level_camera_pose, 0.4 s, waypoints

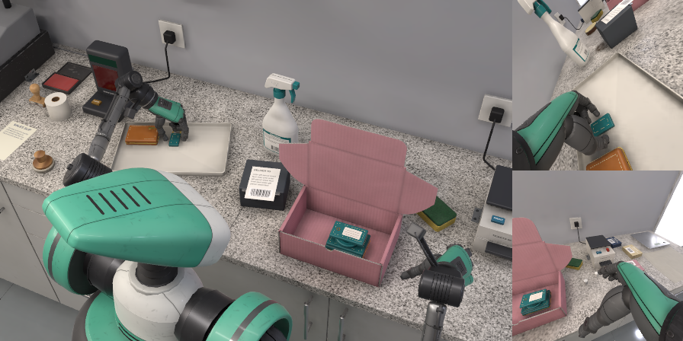R 302 1067 759, -27 82 50, 88 -1 48, 96, tips 15 -12 123, 21 106 124, 4 106 125, -13 107 122, -28 104 102. L -299 1276 1385, 0 100 1, -100 0 7, 25, tips 15 -19 124, 15 -73 125, 6 -43 74, -10 -40 66, -21 -39 59. Base. Camera 1295, -3 72 70, 100 5 0
R576767440473582550588499548096t500500500i500500500m500500500r500500500l500500500 L425819596500600501400500507025t500500500i500500500m500500500r500500500l500500500 B500500500

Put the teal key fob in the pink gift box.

R576767440473582551588499548096 L425820596499600500400499507000t501487498i501512498m500500498r500500499l500500499
